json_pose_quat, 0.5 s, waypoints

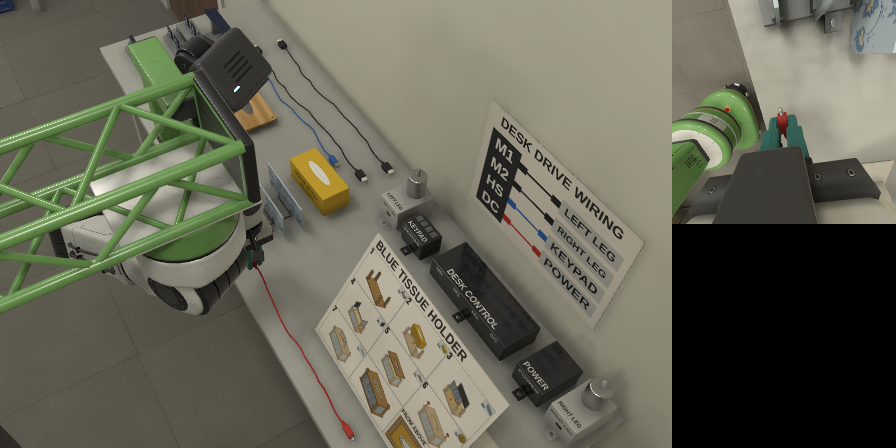R 521 322 75, 0 0 -100, 100 0 0, 13. Base. Camera 221 -558 1370, 31 53 -79, 86 -51 0
{"arm": {"position": [0.521, 0.322, 0.075], "rotation": [0.001, 0.706, 0.708, 0.001], "gripper": 0.013}, "base": [0.000, 0.000, 0.000]}

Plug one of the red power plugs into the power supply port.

{"arm": {"position": [0.528, 0.336, 0.197], "rotation": [0.027, 0.761, 0.643, 0.081], "gripper": 0.000}}
